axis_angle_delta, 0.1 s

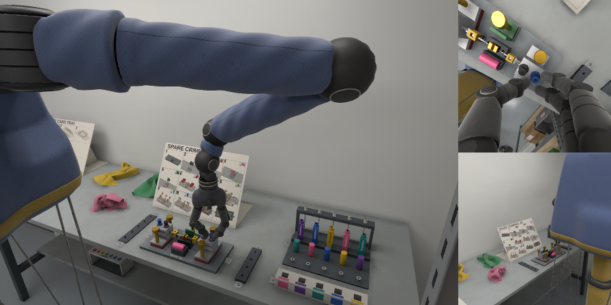R 445 -363 909, -1 0 -100, 49 -87 0, 12, tips 0 -19 176, 15 20 178, -15 11 176. Base. Camera -276 -783 1543, 83 40 -38, 42 -91 -3

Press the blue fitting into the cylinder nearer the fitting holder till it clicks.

position: 0.2 -0.2 1.2; rotation: 0.84 0.55 0.00 1.5; gripper: 1.5; thumb: 0.0 -0.2 0.0; index: 0.0 -0.2 -0.1; middle: 0.0 0.7 0.2
base: 0.0 0.0 0.0
